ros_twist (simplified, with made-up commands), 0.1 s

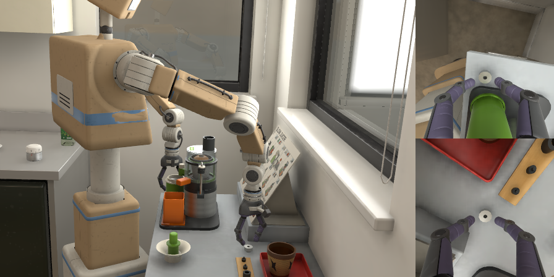R 394 -306 803, 0 0 -100, -100 -1 0, 36, tips 0 -27 146, 0 26 147. L 372 240 803, 0 0 -100, 96 -30 0, 36, tips 0 27 146, 0 -26 146. Base. Camera -472 -1448 1525, 50 83 -26, 86 -51 4

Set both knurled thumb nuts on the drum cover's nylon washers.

right_twist: {linear: {x: 0.004, y: 0.000, z: -0.050}, angular: {x: 0.00, y: 0.00, z: 0.00}}
right_gripper: {position: 0.037}
right_thumb: {thumb_x: 0.000, thumb_y: 0.000, thumb_z: 0.000}
right_index: {index_x: 0.000, index_y: 0.000, index_z: 0.000}
left_twist: {linear: {x: 0.006, y: -0.003, z: -0.059}, angular: {x: 0.00, y: 0.00, z: 0.00}}
left_gripper: {position: 0.032}
left_thumb: {thumb_x: 0.000, thumb_y: 0.056, thumb_z: 0.020}
left_index: {index_x: 0.000, index_y: -0.084, index_z: 0.030}
cmd_vel: {linear: {x: 0.000, y: 0.000}, angular: {z: 0.00}}
